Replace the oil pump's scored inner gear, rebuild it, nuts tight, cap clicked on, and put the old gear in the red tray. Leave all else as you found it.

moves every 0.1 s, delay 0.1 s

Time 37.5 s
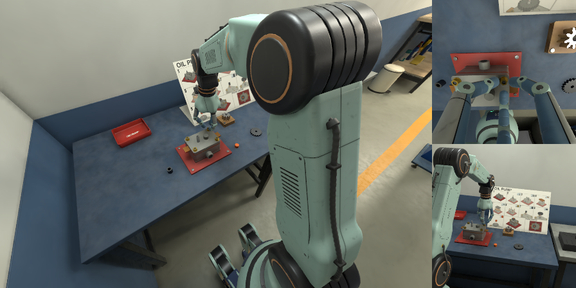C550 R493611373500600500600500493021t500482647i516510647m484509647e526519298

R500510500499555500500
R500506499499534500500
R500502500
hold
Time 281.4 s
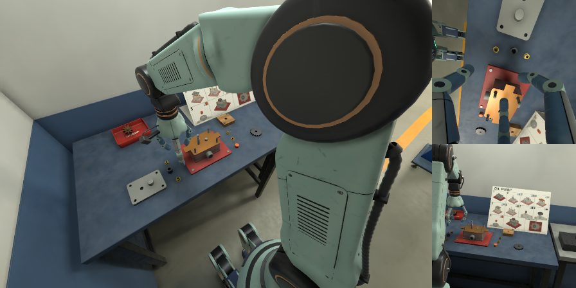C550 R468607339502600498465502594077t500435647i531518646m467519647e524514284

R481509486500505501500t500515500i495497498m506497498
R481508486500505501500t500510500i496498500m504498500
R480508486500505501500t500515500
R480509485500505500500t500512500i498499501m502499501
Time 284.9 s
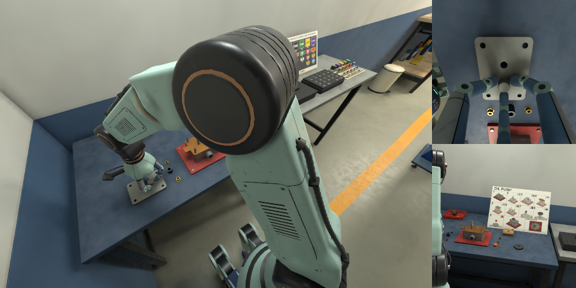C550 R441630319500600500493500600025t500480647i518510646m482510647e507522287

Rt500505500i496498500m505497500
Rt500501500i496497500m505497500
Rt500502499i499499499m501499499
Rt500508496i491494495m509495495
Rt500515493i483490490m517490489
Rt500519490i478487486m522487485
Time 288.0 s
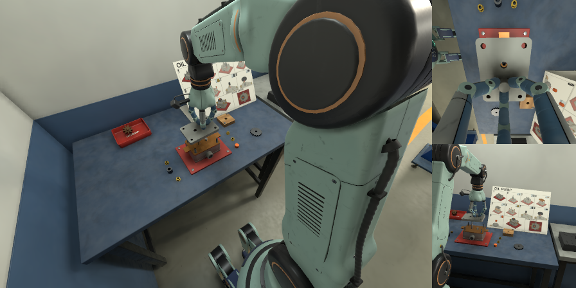C550 R490597361500600500494500600015t500484646i514508646m487507646e529513287

R502501502
hold
hold
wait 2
R501503500497500503500
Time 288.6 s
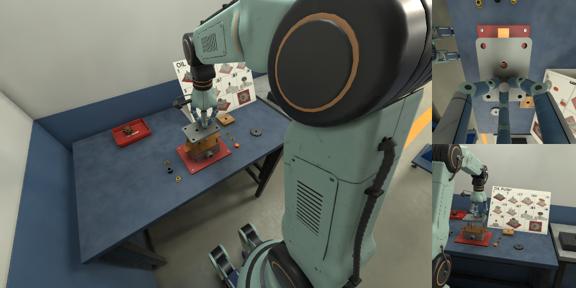C550 R491598361500600500494500600015t500484646i514508646m487507646e529513287

R502507500495500505500
R502510501497500504500
R500510500
R500510500
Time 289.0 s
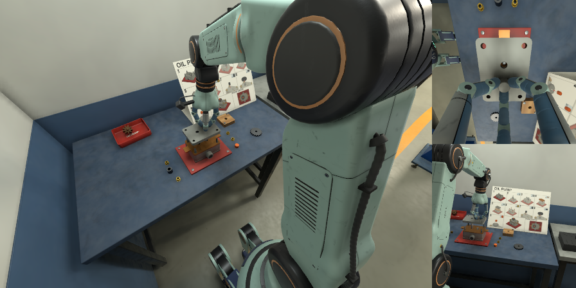C550 R491601361495600496494504600015t500484646i514508646m487507646e529514289

R500509500
R500507500
R500504500
hold
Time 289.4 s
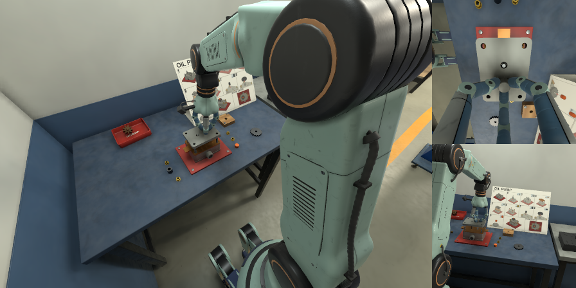C550 R491605361495600496494504600015t500484646i514508646m487507646e529515290

hold
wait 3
R500502500
R500506500i479486486
R500508499
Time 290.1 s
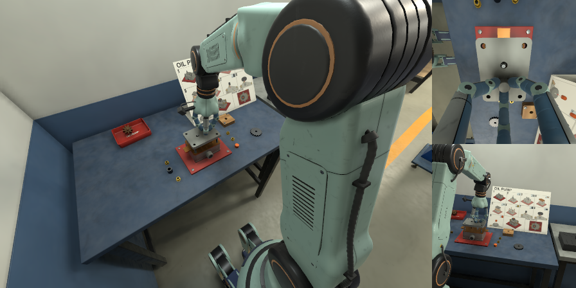C550 R491606362495600496494504600015t500484646i514508646m487507646e529515291

R500508499
R500505500
R500503500
hold
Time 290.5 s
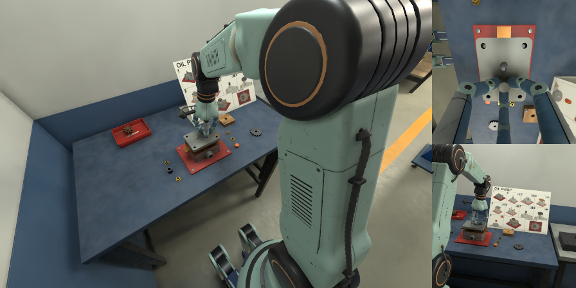C550 R491610361495600496494504600015t500484646i514508646m487507646e528515291

hold
hold
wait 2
R500502500
R500506500
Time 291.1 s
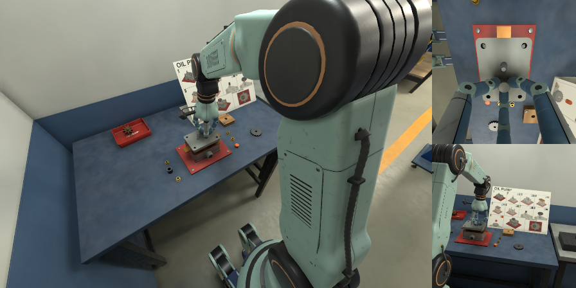C550 R491610362495600496494504600015t500484646i514508646m487507646e528515292

R500507500
R500506500
R500505499
hold
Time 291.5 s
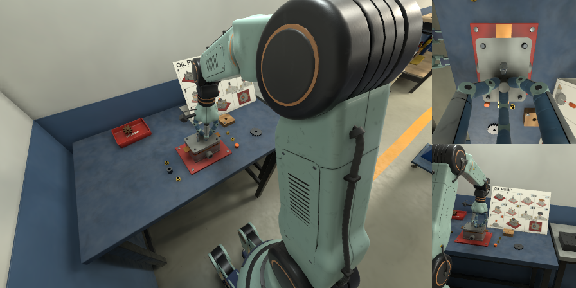C550 R491614362495600496494504600015t500484646i514508646m487507646e528516293

R500500500
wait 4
R500501500t500509496i489493494m510494495
R500500500t500499500i499500500m501500500
Rt500498500i502501500m498501500
Rt500496500i503502500m497502500
Rt500495500i505503500m494503500
Rm494504500
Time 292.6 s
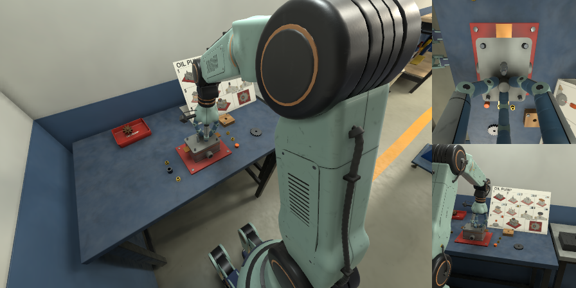C550 R491614361495600496494504600021t500481647i516509646m485508646e527516293

hold
Rm496502501
R500499500m497502501
R500497500
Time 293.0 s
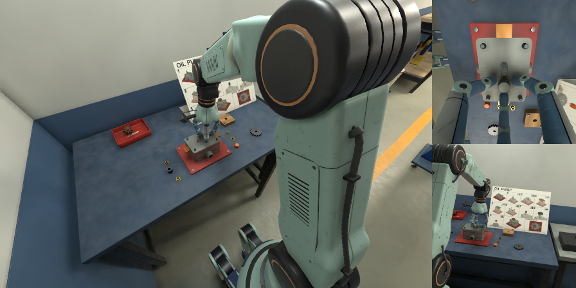C550 R491614361495600496494504600030t500477647i520512647m480511646e527516293

R500492500m499501501
R500487500m501499500
R500483500
R500478500
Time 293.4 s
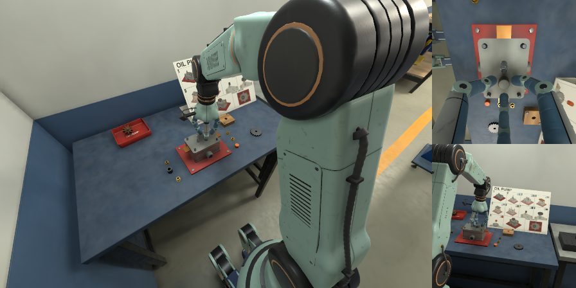C550 R491611361495600496494504600032t500477647i521512647m478513647e528516292

R504478505500493500500
R512483512501480500500
R521492522502468500500
R529502531503460500500
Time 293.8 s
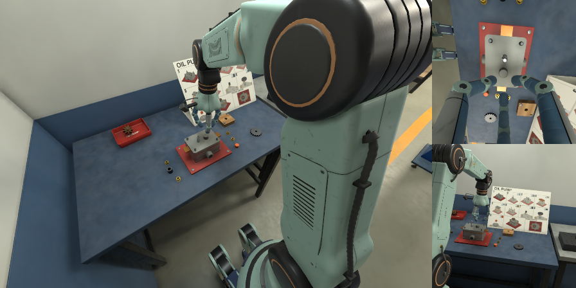C549 R494602364495600496480503598031t500477647i521512647m479512647e529515291

R532513533503457500500
R532523532504455500500
R528532528504454500500
R522540523503454499500
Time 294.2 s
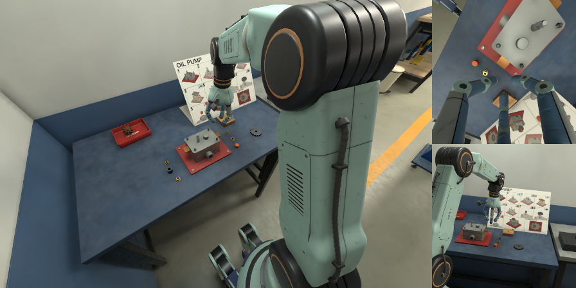C550 R506607377497600497426500567031t500477647i521512647m479512647e530519299

R516540517503455499500
R511533512503455499500
R507522507503460499500
R504514503502470499500
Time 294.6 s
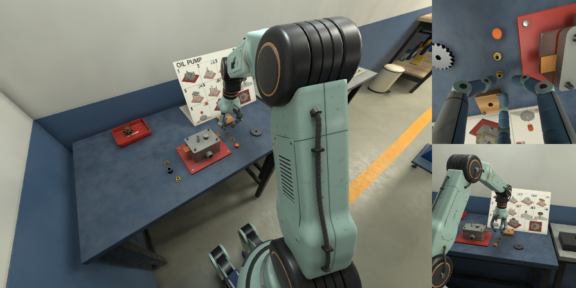C550 R514623385499600499400499505031t500477647i521512647m479512647e530525309

R502508502501481499500
hold
R500500500
R500500499500500500500
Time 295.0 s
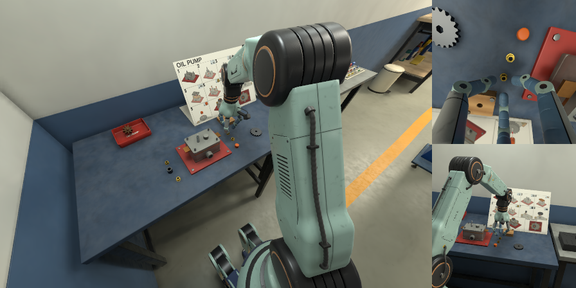C550 R515627387500600500403500474031t500477647i521512647m479512647e530526311

R500500500
hold
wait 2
R500503500t500502499i498499499m502499499
R500507500501501500500t500506498i493496497m507496497
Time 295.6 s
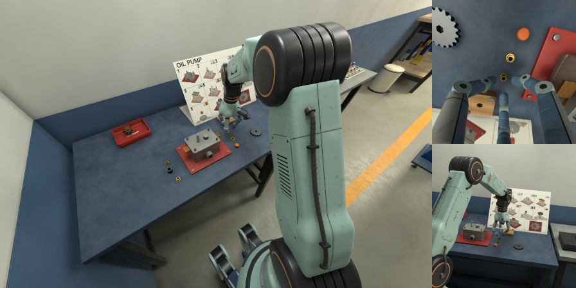C550 R515627387500600500403500474031t500477647i521512647m479512647e530526311

R500512500t500501500i498499500m502499500
R500514500t500503499i496498499m504498499
R500513500t500501501i500500501m500500501
R500509500t500502499i498499499m502499499
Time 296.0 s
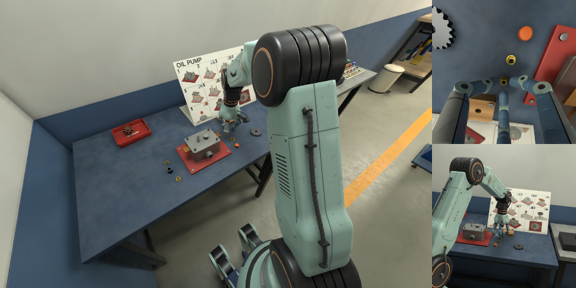C550 R515630387500600501403500475024t500480646i517510646m483510645e530527312

R500506500t500498501i502501501m498501501
R500503500t500502499i497498499m503499499
Rt500505498i493496497m507496497
R500501500t500506498m508496497
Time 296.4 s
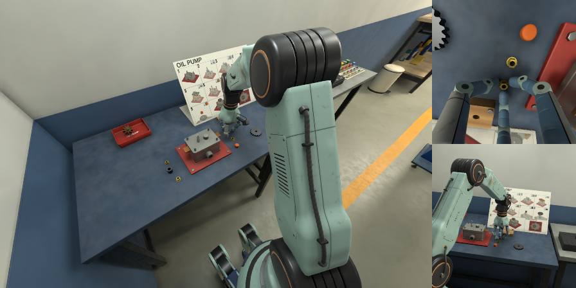C550 R515634387500600501403500475021t500481646i516509646m484509646e529528313

Ri495497498
hold
Ri498499500m502499500
Rt500500501i500500501m500500501
Rt500499501i501501501m499500501
Rt500498501i502501501m498501501
Rt500501500i499499500m501499500
Rt500504499i495497498m505497498
